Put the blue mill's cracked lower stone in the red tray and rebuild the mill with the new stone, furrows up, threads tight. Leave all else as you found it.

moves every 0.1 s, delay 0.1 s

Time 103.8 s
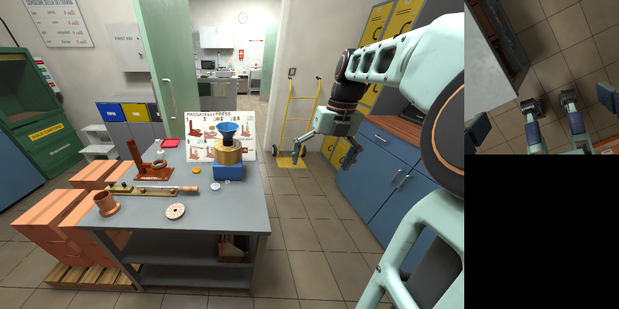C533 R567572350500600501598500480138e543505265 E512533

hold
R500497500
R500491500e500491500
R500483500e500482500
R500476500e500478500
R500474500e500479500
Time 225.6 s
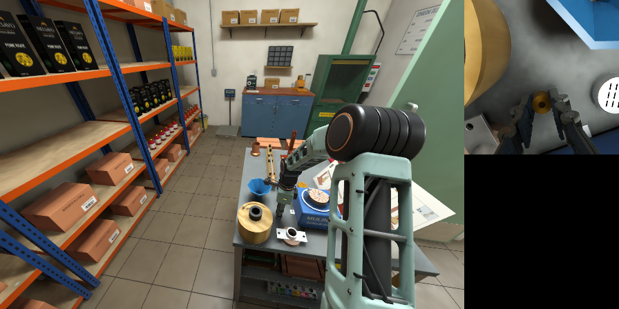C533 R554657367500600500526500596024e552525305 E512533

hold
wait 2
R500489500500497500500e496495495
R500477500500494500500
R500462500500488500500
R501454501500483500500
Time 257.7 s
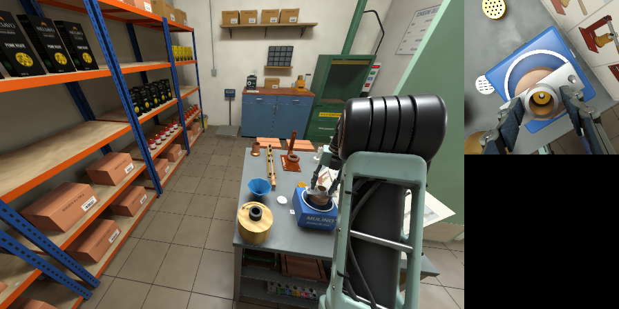C533 R594616370500600500590500455055e550520299 E512533

R499478500500497500518
R493465499500490500500
R484461497500483500500
R470470494500479500500
R458484490500478500500
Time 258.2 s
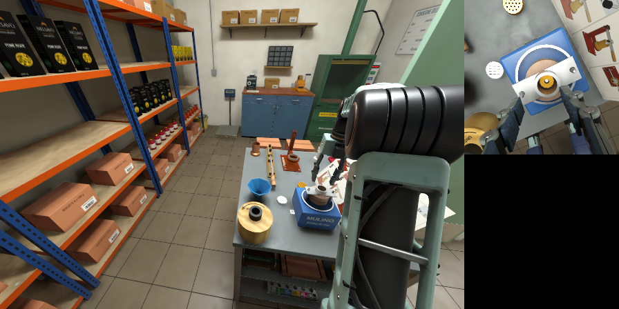C533 R589601369500600500596500472055e548516294 E512533

R452497489499479500500
R451504489499479501500
R452510490500479501500
R452513489500479500500
R453515489500479500500
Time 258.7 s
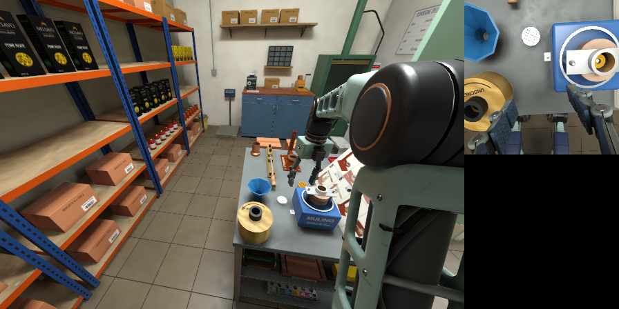C533 R563602363500600501599500512073e541510282 E512533

R453517489499478501500
R455518490499479501500
R455520490500479501500
R455521490500479500500
R457523490500479500500
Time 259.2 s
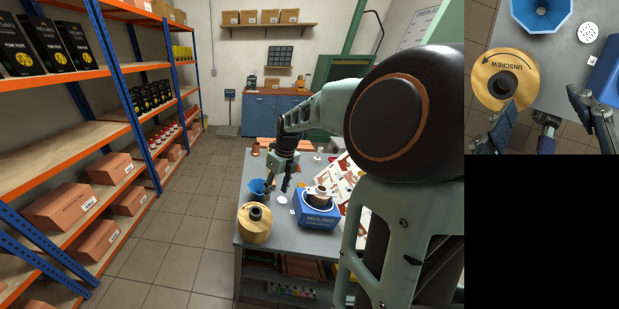C533 R538612357500600500586500550073e537507276 E512533

R460524491500480501500
R466524492500482501500
R479521495500486501500
R492517498500491501500
R499510499
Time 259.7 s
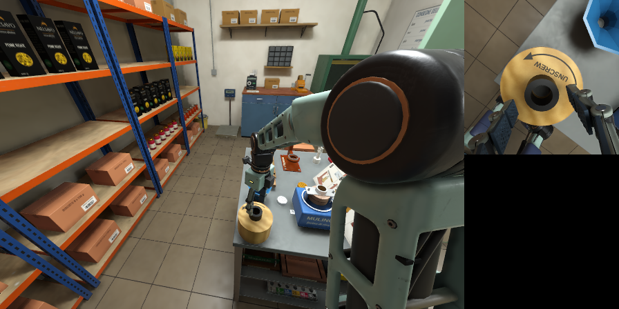C533 R522624353500600500566500575073e533508278 E512533

R500504500500499500500
R500500500
hold
hold
hold
R501507500
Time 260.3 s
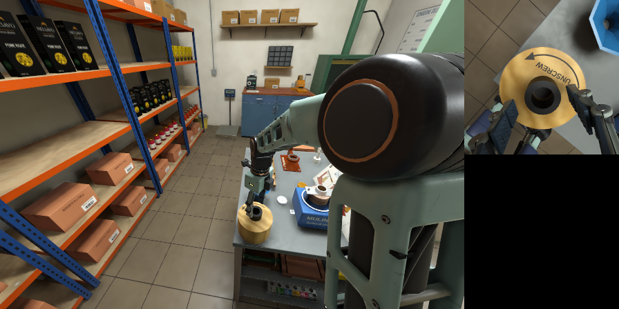C533 R521626353500600500564500577073e533509279 E512533

R502515499
R502517499
R501515499
R500513500
R500510500
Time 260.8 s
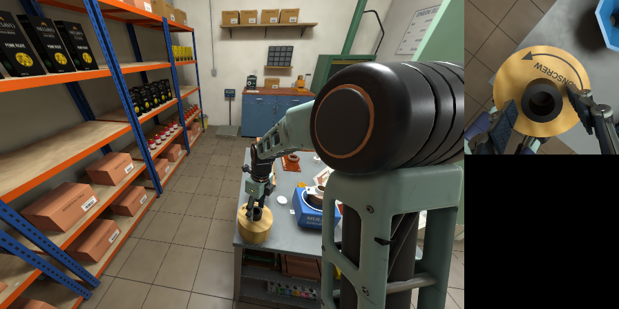C533 R522633352500600500564500577073e533510283 E512533

R500505500
hold
hold
R500500500500500500460
R500500500500500500460
R500500500500500500460
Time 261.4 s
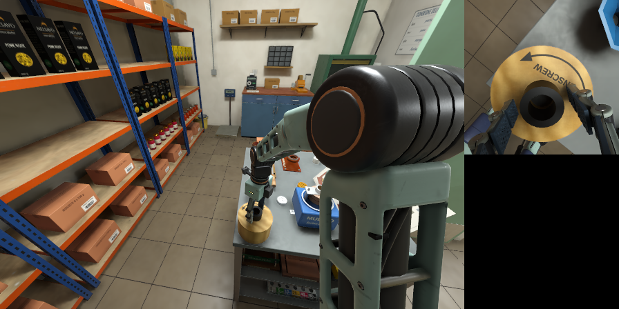C533 R522635352500600500564500577071e532511284 E512533

R500500500500500500460
R500500500500500500460
R500500500500500500490
R500500500500500500490
R500500500500500500490
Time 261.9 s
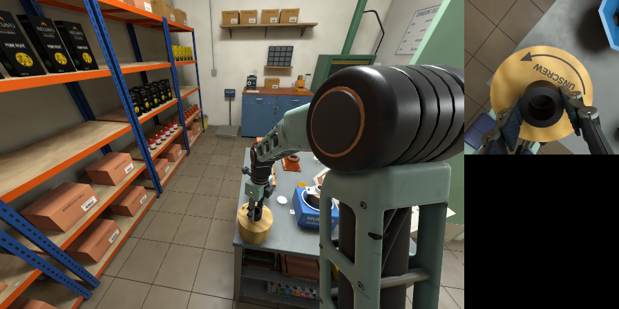C533 R522635352500600500564500577052e532511284 E512533

hold
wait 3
R500489500500497500500
R500476500500494500500
R500460501500488501500
R502449502500483501500
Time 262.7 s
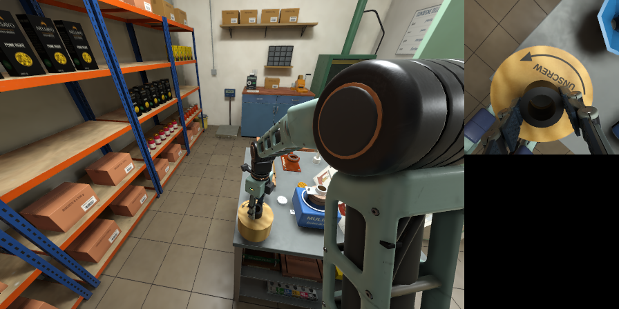C533 R522629352500600500559500581052e533510282 E512533

R513448504500481500500
R526454506501480500500
R536462509501480500500
R539466510500481500500
R540468510500481500500
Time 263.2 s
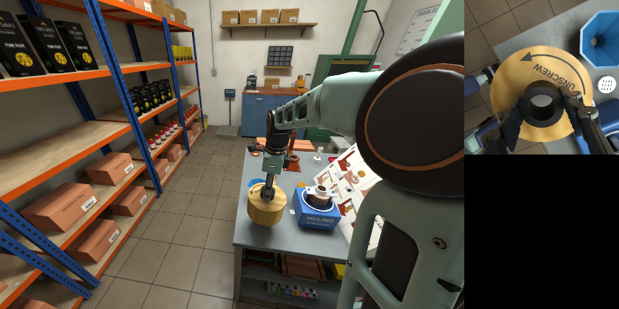C533 R534605355500600500525500597052e537506273 E512533

R541469510501481500500
R542470509501481500500
R543471510500480499500
R544472511500480499500e507504511
R544472510501481500500
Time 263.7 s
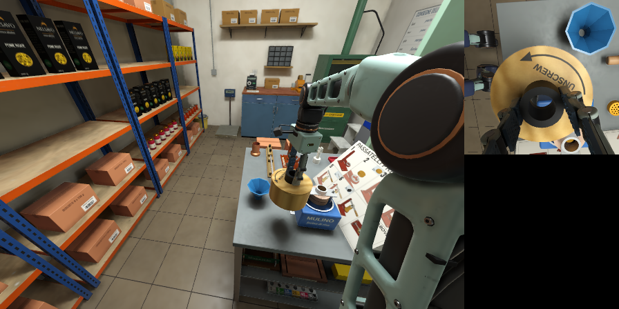C533 R557589361500600499488501599052e542507275 E512533

R544473510501481500500
R546475510501481499500
R546476511500480500500
R545479510500480500500
R544488510501480499500
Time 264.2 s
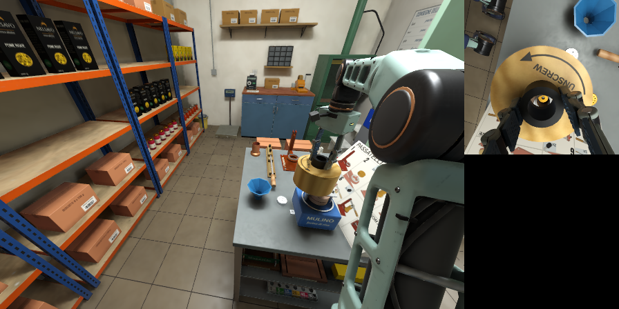C533 R581576367499600499453501588052e550511284 E512533

R538501509501481499500
R522522505501481500500
R507538502501482500500
R499539499500487500500
R498531499500493500500
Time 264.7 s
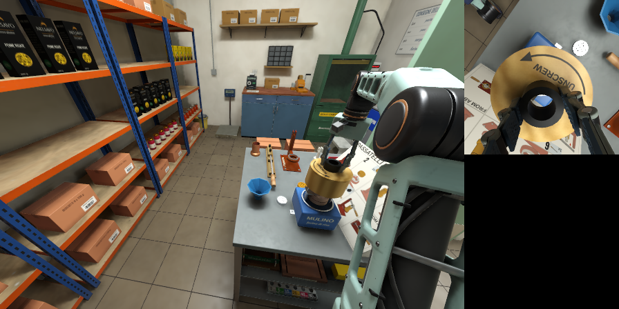C533 R594587370500600500425500566052e558516290 E512533

R499526499500497500500
R499524499
R499520499
R499516499
R499507499
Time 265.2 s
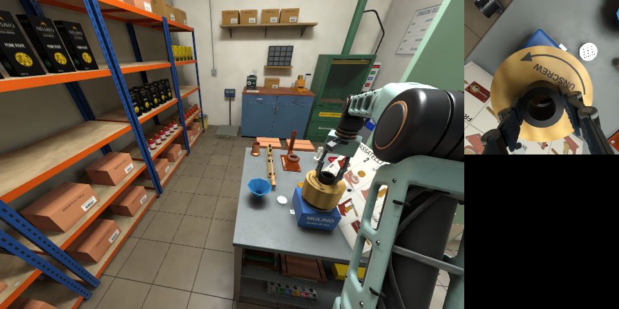C533 R594602370500600500423500563052e558517291 E512533

hold
hold
hold
R500502499
R500506498
R500507498
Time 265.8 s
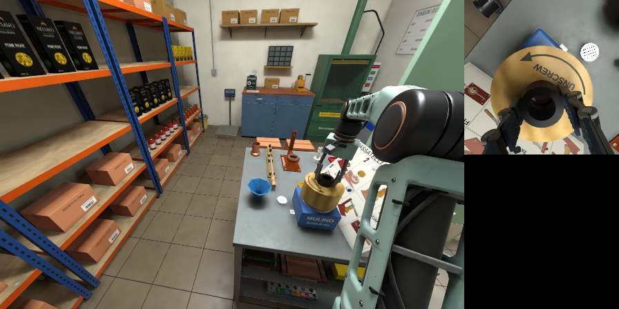C533 R594604370500600500423500563052e559517292 E512533

R500505500
R499502500
hold
hold
R501502500500521500500
R501502500500543500500e491501505
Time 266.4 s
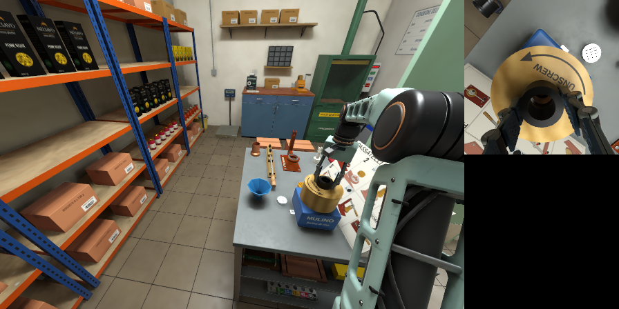C533 R594606370500600500423500563052e559517292 E512533

R501502500500551500500
R500502500500551499500
R500502500500552499500
R501502500500551499500
R501502500500551499500
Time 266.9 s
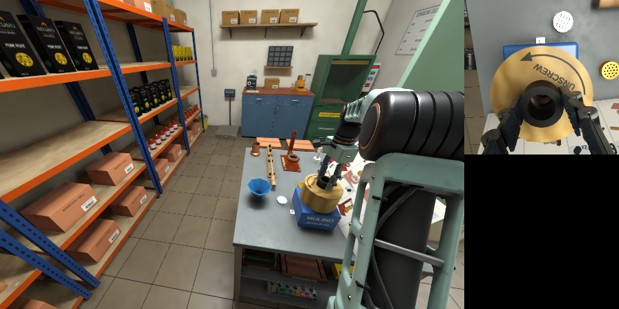C533 R594606370500600500501500600052e555518294 E512533

R501502500499551499500
R501502500499551499500
R500502500499551499500
R500502500499551499500e488503508
R501502500499551499500
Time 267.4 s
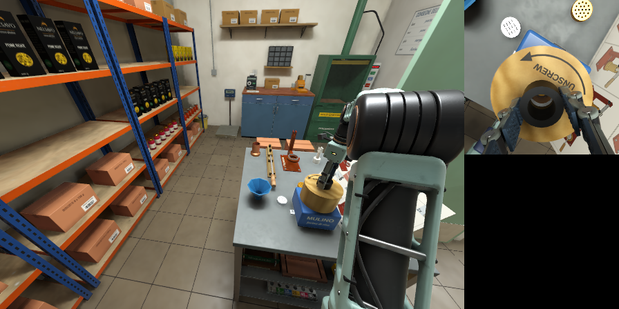C533 R594606370500600500583500556052e551518296 E512533

R501502500499550499500
R501502500500550499500
R501502500500551499500
R501502499499551499500
R501502499499550499500
